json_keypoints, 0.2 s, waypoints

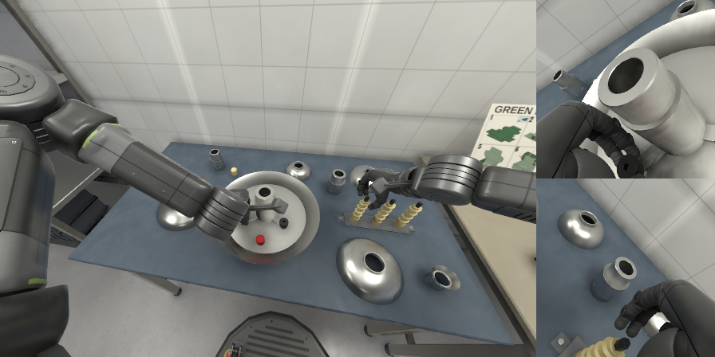R 502 -208 130, 0 0 -100, 97 25 0, 34, tips 15 22 125, 24 71 125, 7 71 125, -10 40 66, -21 39 59. L 400 139 109, 0 0 -100, -96 -26 0, 14, tips 19 -32 124, 24 -61 125, 5 -60 125, -10 -43 56, -22 -42 50. Base. Head 10 39. Camera 148 14 560, 67 14 -73, 17 -98 -3
{"right": {"points": [502.2, -208.0, 250.3, 475.9, -214.5, 130.4, 528.0, -200.8, 130.3], "thumb": [15.3, 22.4, 124.5], "index": [23.9, 71.0, 125.2], "middle": [6.7, 71.5, 124.9], "ring": [-10.1, 40.0, 66.0], "little": [-21.1, 39.5, 59.4]}, "left": {"points": [399.3, 138.4, 228.6, 383.0, 134.4, 108.5, 416.2, 143.5, 108.6], "thumb": [18.7, -31.5, 123.7], "index": [24.0, -61.4, 125.5], "middle": [5.1, -60.5, 124.7], "ring": [-10.1, -43.4, 55.6], "little": [-22.2, -42.1, 50.5]}, "base": [0.0, 0.0, 0.000], "head": [0.175, 0.682]}

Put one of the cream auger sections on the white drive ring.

{"right": {"points": [501.8, -208.2, 239.8, 477.4, -213.6, 119.7, 526.6, -201.4, 119.8], "thumb": [15.3, 25.4, 124.5], "index": [23.9, 69.0, 125.2], "middle": [6.7, 69.5, 124.9], "ring": [-10.2, 39.9, 65.9], "little": [-21.5, 39.5, 58.7]}, "left": {"points": [398.8, 137.8, 229.6, 389.0, 135.6, 109.6, 409.0, 140.9, 109.7], "thumb": [13.3, -50.6, 116.6], "index": [22.1, -49.4, 121.5], "middle": [6.0, -51.6, 120.8], "ring": [-10.3, -43.6, 55.5], "little": [-21.6, -41.7, 50.8]}, "base": [-0.3, -0.1, 0.000]}
